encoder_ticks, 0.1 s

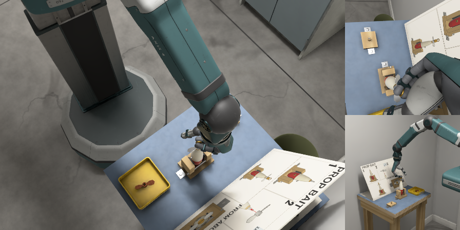R joints -12 56 76 48 -33, 603 108 186, -43 -43 -80, 57 56 -60, 23, tips 16 8 125, 20 44 117, 5 47 116. Torso joints 869. Camera 821 -70 1022, -35 18 -92, 50 87 -2
1914,2685,2916,2591,1671,23,16,8,125,20,44,117,5,47,116,869

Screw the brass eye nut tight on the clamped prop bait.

1933,2685,2917,2591,1962,22,16,8,125,20,44,118,4,45,119,869
